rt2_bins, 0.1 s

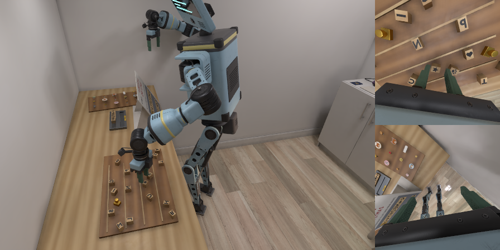R 480 -184 357, 0 0 -100, 0 -100 0, 110. L 45 687 60, 0 0 -100, 5 -100 0, 36. Base. Camera -423 1307 849, 32 -77 -56, -92 -40 2

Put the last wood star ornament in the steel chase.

0 128 128 128 128 128 128 0 128 128 128 128 128 128 171 128 128 128
